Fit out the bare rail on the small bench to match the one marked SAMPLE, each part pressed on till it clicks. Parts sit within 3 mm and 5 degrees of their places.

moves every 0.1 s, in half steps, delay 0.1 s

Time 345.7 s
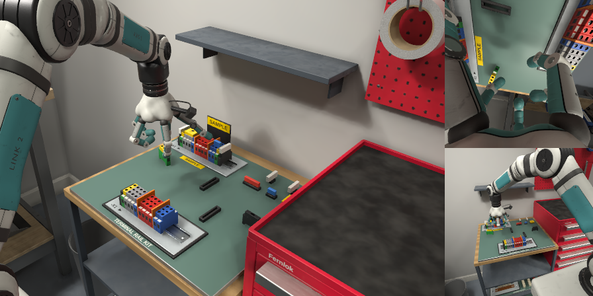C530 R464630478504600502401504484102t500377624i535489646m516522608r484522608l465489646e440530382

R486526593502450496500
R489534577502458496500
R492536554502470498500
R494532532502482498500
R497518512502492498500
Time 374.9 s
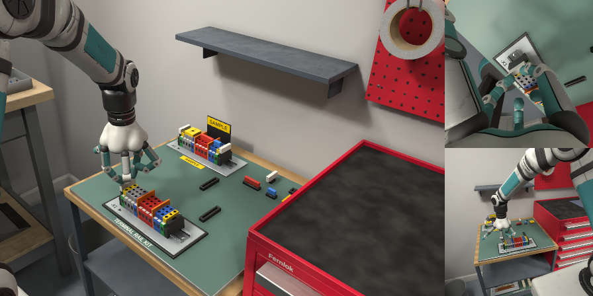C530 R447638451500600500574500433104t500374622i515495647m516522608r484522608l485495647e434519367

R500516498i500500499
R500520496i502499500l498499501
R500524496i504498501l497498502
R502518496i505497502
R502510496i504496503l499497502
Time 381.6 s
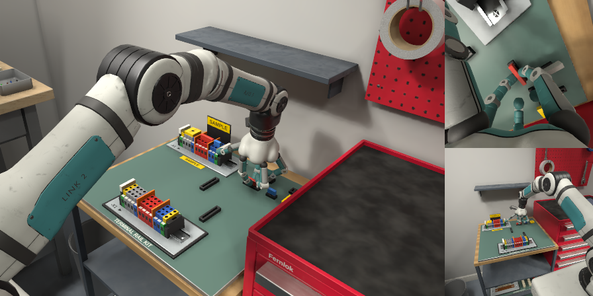C530 R525651472494599514574514435103t500376623i511497648m516522608r484522608l490497648e472553386

R502484498i493501497
R498472496
R485460487
R465456478
R436458462
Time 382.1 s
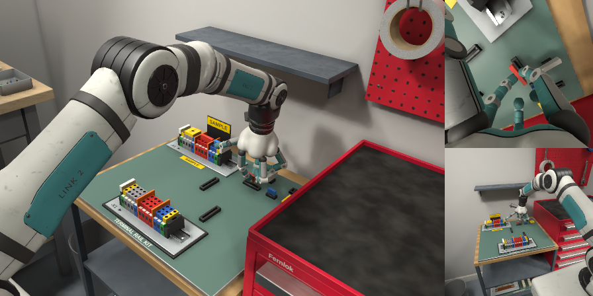C530 R523645471494599514574514435104t500374621i511498648m516522608r484522608l491498648e471549385

R409466446
R398470437
R396470435
R394472435
R394472435
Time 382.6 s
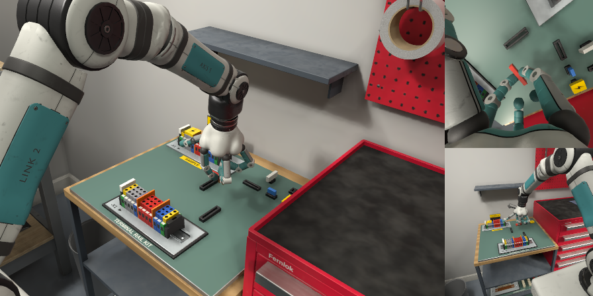C530 R499637456495599515574514435104t500374621i511498648m516522608r484522608l491498648e457528372

R394472435
R396474435
R402480439
R411492446
R438514462
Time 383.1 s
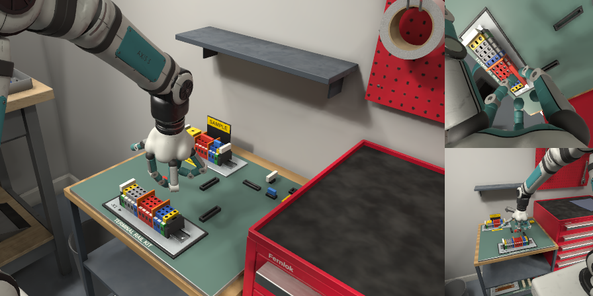C530 R471631439495599515574514435104t500374621i511498648m516522608r484522608l491498648e441514355

R467532478
R489526489
R498510496
hold
hold
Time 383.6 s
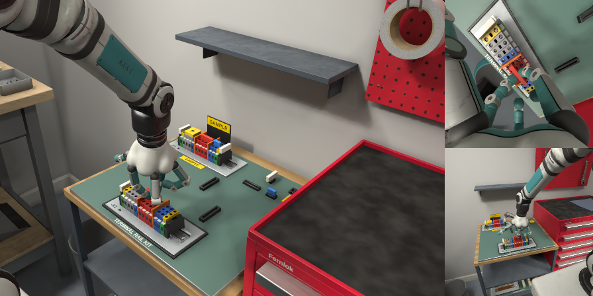C530 R465636435494599514574514435104t500374621i511498648m516522608r484522608l491498648e438512352

hold
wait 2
R498500496506502494500
R494502496513504489500
R494502496511504491500
R498502496
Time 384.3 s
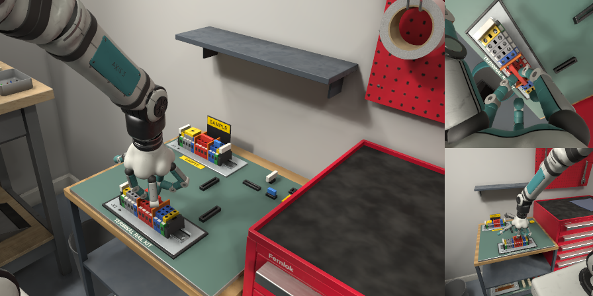C530 R464637435500598520574514434104t500374621i511498648m516522608r484522608l491498648e436511349

R502504498
R502506498
R500508498
R500508498
R500504498
